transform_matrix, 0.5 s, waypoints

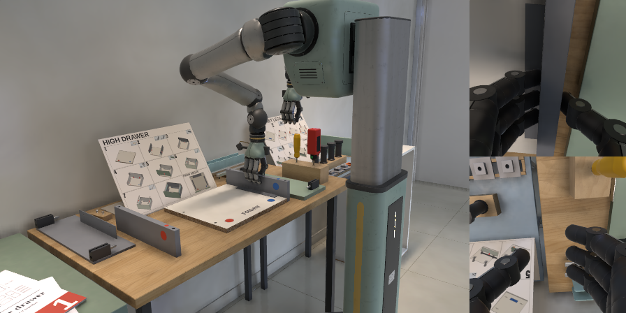R 430 -362 239, 1 0 -100, 0 100 0, 36, tips 0 -27 145, 23 26 146, 0 26 146, -23 26 146. L 354 3 65, 1 3 -100, 1 -100 -3, 12, tips 0 17 144, 23 -12 146, 0 -12 146, -23 -12 146. Base. Camera -573 1147 521, 65 -72 -24, -75 -67 -4
right matrix: -1.000 -0.003 0.005 0.430 -0.003 1.000 -0.001 -0.362 -0.005 -0.001 -1.000 0.239; gripper: 0.036; thumb: 0.000 -0.027 0.145; index: 0.023 0.026 0.146; middle: 0.000 0.026 0.146; ring: -0.023 0.026 0.146
left matrix: 1.000 0.014 0.006 0.354 0.013 -0.999 0.032 0.003 0.007 -0.032 -0.999 0.065; gripper: 0.012; thumb: 0.000 0.017 0.144; index: 0.023 -0.012 0.146; middle: 0.000 -0.012 0.146; ring: -0.023 -0.012 0.146
base: 0.000 0.000 0.000

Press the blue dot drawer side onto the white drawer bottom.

right matrix: -1.000 0.014 0.006 0.430 0.014 1.000 0.000 -0.361 -0.006 0.000 -1.000 0.240
left matrix: 1.000 0.018 0.007 0.354 0.018 -0.999 0.035 0.004 0.008 -0.035 -0.999 0.064; gripper: 0.013; thumb: 0.000 0.018 0.144; index: 0.023 -0.014 0.147; middle: 0.000 -0.014 0.146; ring: -0.023 -0.014 0.146
